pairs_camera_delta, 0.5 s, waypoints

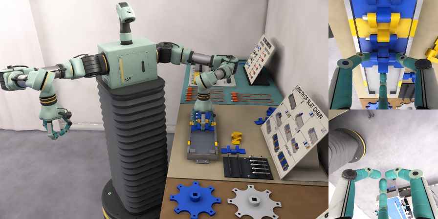R -427 107 1133, 4 89 45, -85 27 -45, 12, tips 0 -14 132, 12 7 132, -12 7 133. L 198 82 1450, 3 91 41, 92 -19 35, 56, tips 0 38 146, 34 -19 146, -27 -16 146. Base. Camera 807, -4 -89 -45

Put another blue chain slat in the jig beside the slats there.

R: position x=+0 y=+0 z=+0 grip=+1 thumb thumb_x=+0 thumb_y=+1 thumb_z=+0 index index_x=+1 index_y=+0 index_z=+0 middle middle_x=+0 middle_y=+0 middle_z=+0 | L: position x=+0 y=+13 z=+7 grip=-15 thumb thumb_x=+1 thumb_y=-15 thumb_z=-4 index index_x=-14 index_y=+17 index_z=-6 middle middle_x=+4 middle_y=+5 middle_z=-2 | base forward=+0 left=+0 turn_left=+0.0
